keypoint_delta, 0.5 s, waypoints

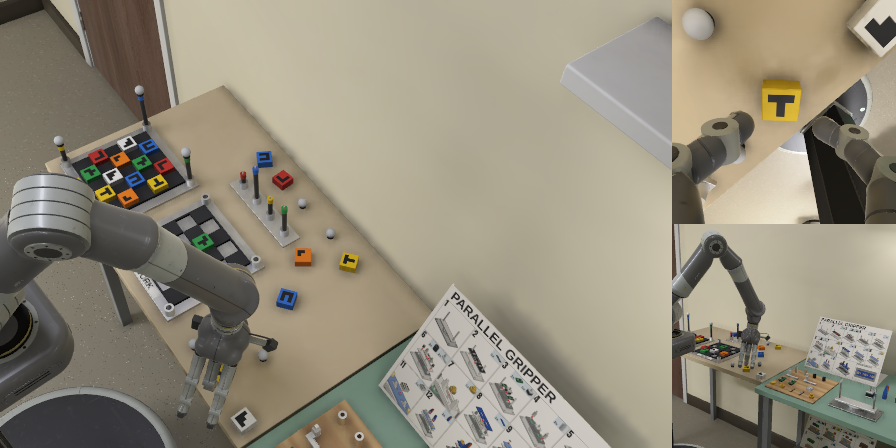R -166 1412 712, -15 99 0, -25 -4 -97, 50, tips 0 -38 176, 30 125 157, 0 35 178, -30 122 159. Base. Camera 1476, 4 79 61, 100 -5 0

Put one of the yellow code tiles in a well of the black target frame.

R500523502503500503500499494t500500500i500500500m500500500r500503497 B500500500
